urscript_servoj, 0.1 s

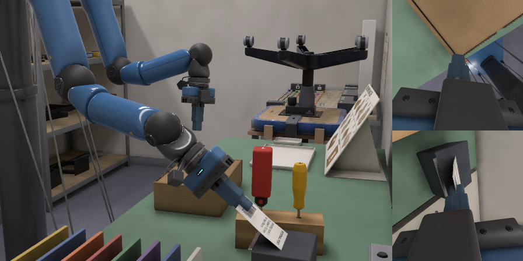R joints 39 17 67 29 -40 -128, 600 -546 140, 74 -20 -64, 61 -16 77, 0. L joints -24 13 95 10 -105 -30, 464 2 181, -4 -17 -98, -84 -53 12, 0. Torso joints 802. Base. Camera 577 -1421 486, -8 97 -22, 100 8 0
servoj([0.6776, 0.2998, 1.1735, 0.5020, -0.6995, -2.2426]) # right
rq_move(254) # right
servoj([-0.4202, 0.2206, 1.6596, 0.1785, -1.8387, -0.5264]) # left
rq_move(255) # left
set_torso([0.802])
set_base([0.000, 0.000, 0.0000])

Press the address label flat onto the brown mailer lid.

servoj([0.6837, 0.2692, 1.2913, 0.4580, -0.7845, -2.1871]) # right
rq_move(255) # right
servoj([-0.4203, 0.2216, 1.6578, 0.1783, -1.8379, -0.5265]) # left
set_base([0.000, 0.000, 0.0002])
